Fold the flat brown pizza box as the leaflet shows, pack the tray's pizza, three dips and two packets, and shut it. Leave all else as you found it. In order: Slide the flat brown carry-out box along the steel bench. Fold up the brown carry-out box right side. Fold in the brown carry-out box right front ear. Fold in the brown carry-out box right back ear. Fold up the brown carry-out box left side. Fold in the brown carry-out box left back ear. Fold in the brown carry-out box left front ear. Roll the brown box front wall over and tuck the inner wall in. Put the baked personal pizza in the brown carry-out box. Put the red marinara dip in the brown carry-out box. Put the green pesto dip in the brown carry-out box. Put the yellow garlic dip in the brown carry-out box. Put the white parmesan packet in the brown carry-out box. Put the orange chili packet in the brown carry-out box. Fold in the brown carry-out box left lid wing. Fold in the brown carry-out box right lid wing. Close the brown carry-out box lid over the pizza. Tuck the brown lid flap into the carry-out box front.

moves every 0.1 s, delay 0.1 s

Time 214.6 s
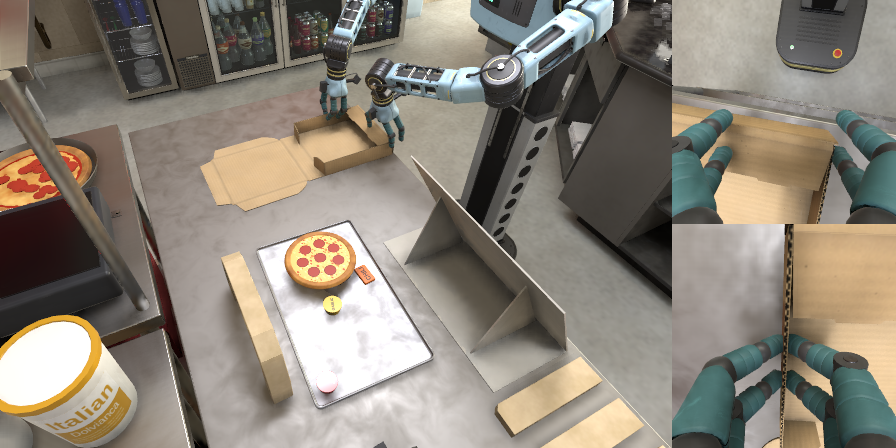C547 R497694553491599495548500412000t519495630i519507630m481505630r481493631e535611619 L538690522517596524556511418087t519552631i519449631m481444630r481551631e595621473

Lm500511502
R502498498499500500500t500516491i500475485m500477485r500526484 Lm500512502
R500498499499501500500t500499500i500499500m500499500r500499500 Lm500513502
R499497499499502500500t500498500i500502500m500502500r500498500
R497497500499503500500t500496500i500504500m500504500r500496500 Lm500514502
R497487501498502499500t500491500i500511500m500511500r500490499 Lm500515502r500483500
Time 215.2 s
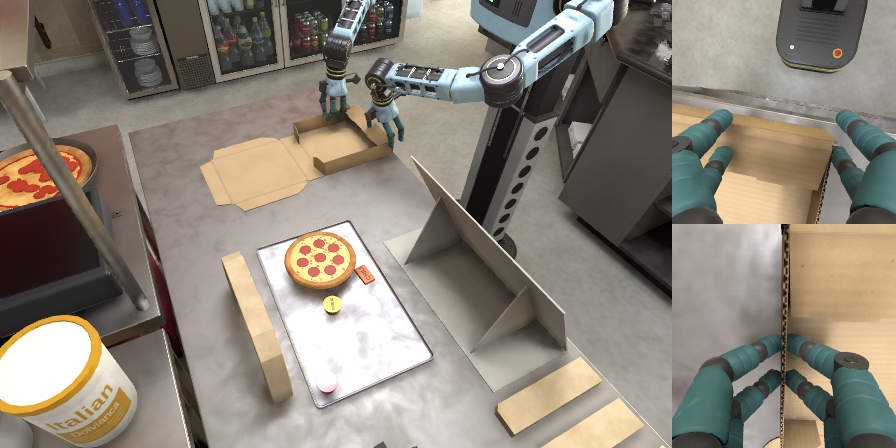C547 R496694553491599495546499411002t519491630i519509631m481508631r481490632e535611619 L538690522516596524557511418087t519552631i519449631m481444630r481549632e594621473

R499471503496499498500t500483500i500516500m500517500r500483499 Lm500516502r500485500
R505464504497490497500t500483500m500514500r500487499e499484517 Lm500517502
R514470504499477498500t500490500m500509500r500492500e498484513 L503502500m500517502r500491499
R522481502503465498500t500498500r500498500 Lr500492499
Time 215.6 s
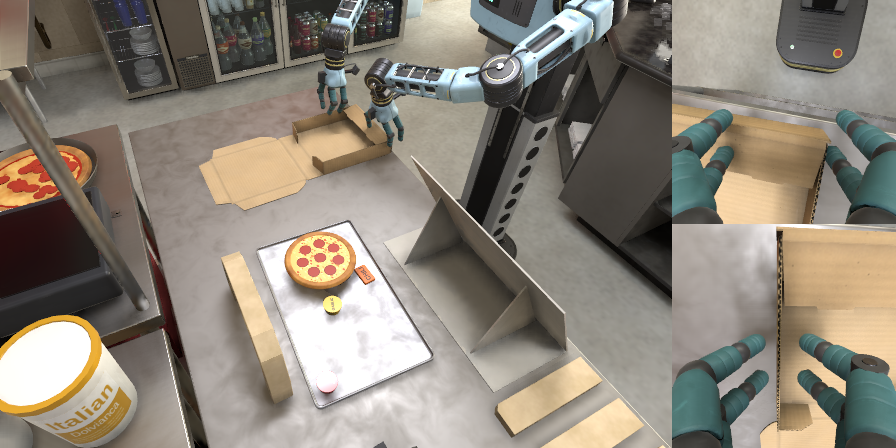C547 R497686554493599491550496414031t519475631i519522631m481522631r481476631e534608622 L537690523516596524556511418087t519552631i519449631m481445631r481545632e594621473

R528490499505457499500t500502500 Lm500518502r500493500
R530495498506454499500 Lr500494500
R531496498507453499500 Lm500518502r500495500
R531497498506452500500 Lr500496500
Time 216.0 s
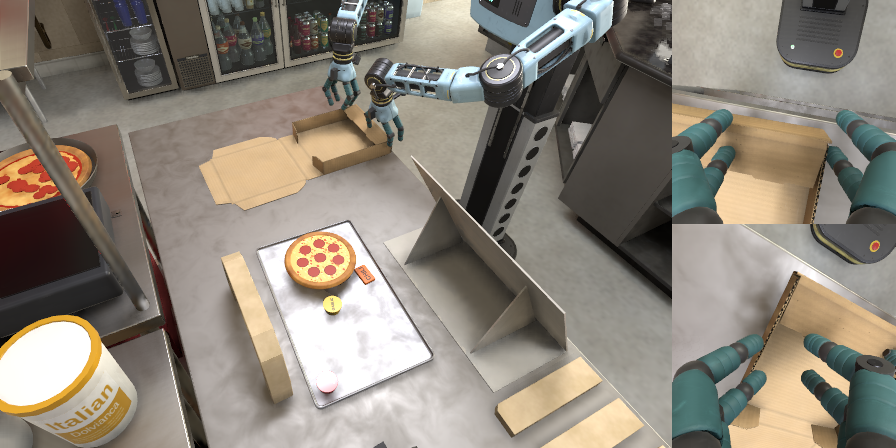C547 R506682554499600495588499452033t519475630i519524631m481524631r481476631e534604624 L537690523516596524556511418087t519552631i519449631m481447631r481546631e594621473

R531499497505452500500 Lm500518501r500496500
R530502497504452500500e498497495 Lm500518501r500497500
R528504497503452500500e498498495 Lm500518501r500498500
R526508497501455500500e498499494
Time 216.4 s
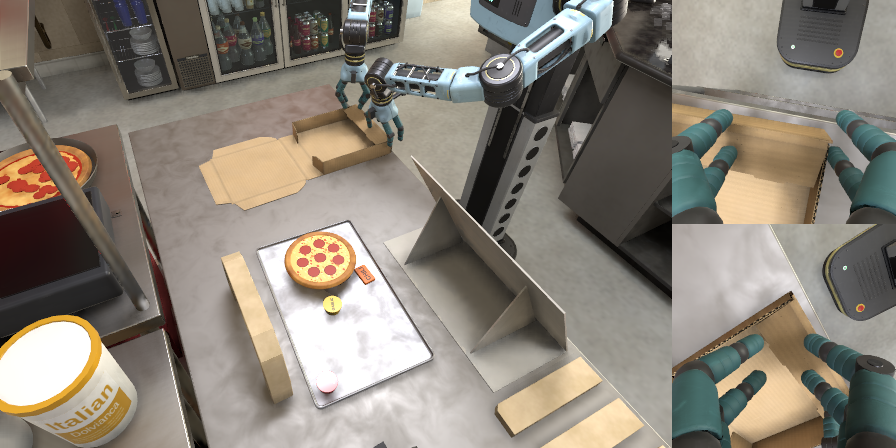C547 R516683553500600500600500505033t519476630i519524631m481524631r481476631e534604623 L537690523516596524556511418087t519552631i519449631m481449631r481547631e594621473

R523512497500459500500e499502494 Lr500499500
R518519497500469500500e500506494 Lr500500501
R511527498500481500500
R504532498 Lr500500501
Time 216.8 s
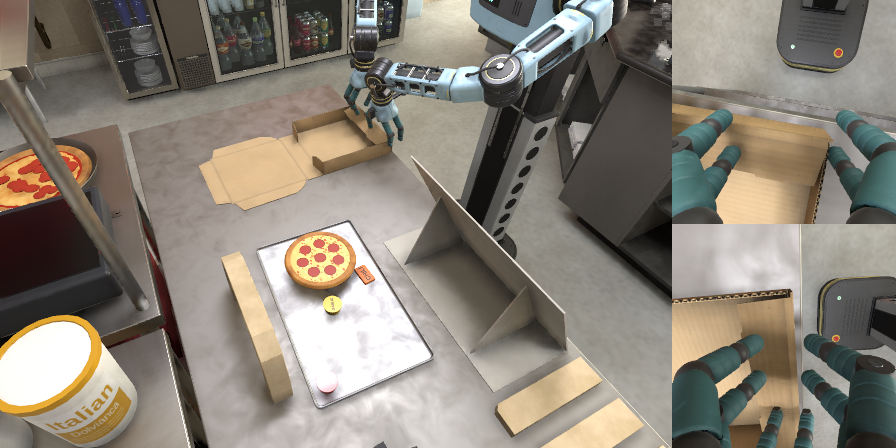C547 R521687552500600500591500541033t519476630i519525631m481524631r481476631e533604622 L537690523516596524556511418087t519552631i519449631m481451631r481549631e594621473

R500532498 Lm500512501r500501500
R500526499i500499500m500499500r500501500 Lm500506501
R500517500t500504500i500493499m500493499r500507499 Lm500491500r500502499
Rt500504499i500492498m500492498r500508498 Lm500487499
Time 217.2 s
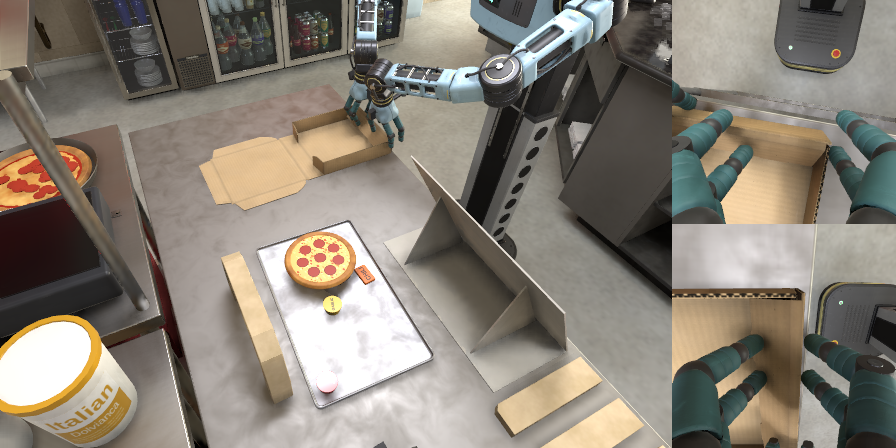C547 R521697551500600500589500545031t519476630i519523631m481523631r481477630e534609619 L538690523517596523556510418087t519552631i519449631m481462632r481550632e594622474

Rr500507499 Lm500487498
Lm500492499r500501500
Rt500502500i500496499m500495499r500505499
Rt500500501i500499500m500498500r500502500 Lm500498500
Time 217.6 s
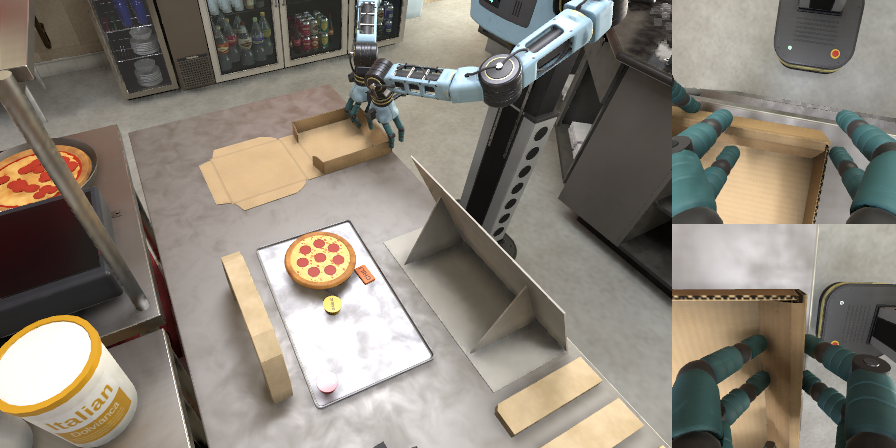C547 R521698551500600499589501545025t519479630i519520630m481519630r481480630e534609619 L538690523518596523556510418087t519552631i519449631m481450631r481551631e594622474

Rt500502500i500496499m500495499r500505499
Rt500505499i500492498m500491498r500509498
Rt500506498i500490497m500490497r500511497 L501499499
R502502501t500506498i500489497m500489496r500511497 L503494496
